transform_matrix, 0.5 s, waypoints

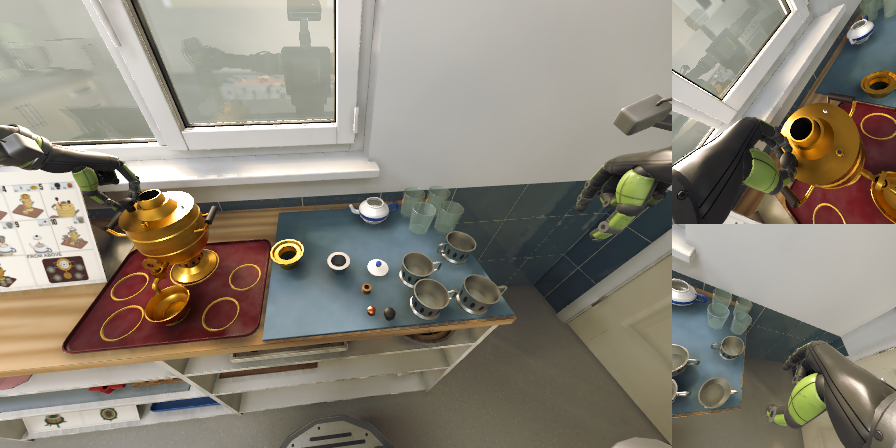R 341 -441 303, -1 -1 -100, 88 -48 0, 38, tips 15 10 124, 15 84 125, 6 43 74, -10 40 66, -22 39 60. L 551 410 244, 0 0 -100, -89 47 0, 18, tips 16 -31 124, 24 -64 125, 6 -63 125, -10 -42 56, -22 -42 51. Base. Head -6 42. Camera 104 -8 542, 74 -7 -67, -10 -100 0
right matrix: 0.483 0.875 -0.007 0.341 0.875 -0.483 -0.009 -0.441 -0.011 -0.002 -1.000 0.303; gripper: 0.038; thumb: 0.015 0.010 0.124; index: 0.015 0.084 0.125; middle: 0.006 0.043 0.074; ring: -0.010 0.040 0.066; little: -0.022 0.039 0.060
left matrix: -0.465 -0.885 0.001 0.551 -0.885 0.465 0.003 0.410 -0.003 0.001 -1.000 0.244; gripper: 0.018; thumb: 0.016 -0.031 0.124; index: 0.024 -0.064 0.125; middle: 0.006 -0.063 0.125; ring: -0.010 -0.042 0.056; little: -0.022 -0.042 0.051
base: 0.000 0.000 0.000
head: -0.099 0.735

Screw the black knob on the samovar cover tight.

right matrix: 0.482 0.876 -0.004 0.340 0.876 -0.482 0.005 -0.441 0.002 -0.006 -1.000 0.303; index: 0.015 0.083 0.125; middle: 0.006 0.043 0.075; little: -0.021 0.039 0.059
left matrix: -0.280 -0.960 -0.011 0.551 -0.960 0.280 0.002 0.410 0.001 0.011 -1.000 0.244; gripper: 0.025; thumb: 0.016 -0.027 0.124; index: 0.024 -0.068 0.125; middle: 0.006 -0.067 0.125; ring: -0.010 -0.041 0.056
